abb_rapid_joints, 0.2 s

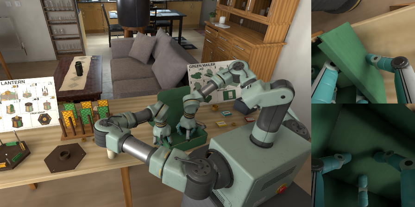R joints 111 13 -124 108 -96 66 158, 438 -35 816, 1 0 -100, 2 100 0, 48, tips 0 -32 145, 27 15 145, -29 16 145. L joints 93 37 -98 117 -116 91 142, 429 117 830, 0 -14 -99, 2 99 -14, 4, tips 0 13 143, 5 -7 143, -5 -7 143. Torso joints 262. Base. Camera -227 502 1605, 74 -37 -56, -44 -90 1
T_ROB_R: MoveAbsJ [110.6,12.5,-124.1,107.7,-96.0,66.4,158.5], vmax, fine, tool0;
T_ROB_R: g_MoveTo 48.3;
T_ROB_R: Set_thumb [0.0,-32.4,144.8];
T_ROB_R: Set_index [27.2,15.0,144.5];
T_ROB_R: Set_middle [-28.7,16.1,144.9];
T_ROB_L: MoveAbsJ [92.6,37.2,-97.8,117.1,-116.4,90.6,141.6], vmax, fine, tool0;
T_ROB_L: g_MoveTo 3.9;
T_ROB_L: Set_thumb [0.0,13.0,143.0];
T_ROB_L: Set_index [5.2,-6.6,143.5];
T_ROB_L: Set_middle [-5.1,-6.7,143.4];
Set_torso [262.2];
Set_base [0.0,0.0,0.0];

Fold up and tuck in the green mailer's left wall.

T_ROB_R: MoveAbsJ [109.5,13.0,-124.6,107.9,-96.8,65.2,158.9], vmax, fine, tool0;
T_ROB_R: g_MoveTo 56.4;
T_ROB_R: Set_thumb [0.0,-36.7,146.5];
T_ROB_R: Set_index [30.6,17.6,146.4];
T_ROB_R: Set_middle [-31.5,17.8,146.1];
T_ROB_L: MoveAbsJ [95.3,29.9,-103.3,114.7,-120.2,97.0,143.7], vmax, fine, tool0;
T_ROB_L: g_MoveTo 7.3;
T_ROB_L: Set_thumb [0.0,-1.9,135.2];
T_ROB_L: Set_index [-14.6,8.4,126.5];
T_ROB_L: Set_middle [14.1,8.2,126.8];
Set_base [-0.1,0.1,0.0];
